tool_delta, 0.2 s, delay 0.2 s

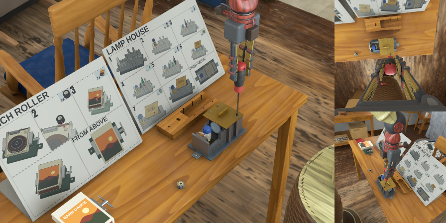R 167 945 1222, -1 100 0, 72 1 69, 31. Base. Camera 1206, -3 67 75, 100 4 0

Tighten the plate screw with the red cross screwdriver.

R500499494499500485491 B500500500
